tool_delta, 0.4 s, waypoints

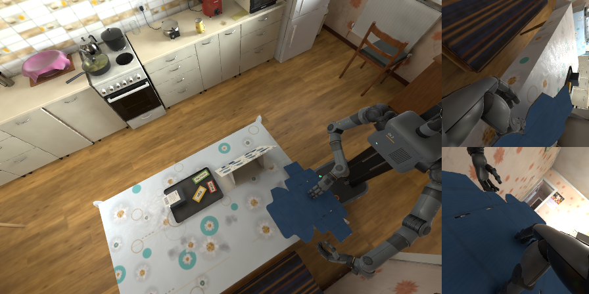R 584 1383 310, -32 93 -17, -71 -36 -61, 96, tips 17 -11 121, 29 106 123, 6 107 124, -18 107 121. L 519 1314 -21, -57 2 82, 46 -82 34, 31, tips 17 -23 124, 26 -71 124, 6 -71 124, -15 -71 121. Base. Camera 1403, -6 89 44, 100 7 0

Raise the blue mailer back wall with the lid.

R499500502500500500500t502504501i500499500m500499500r500500500 L524488505494531485500t500500500i500500500m500500500r500500500 B500500500
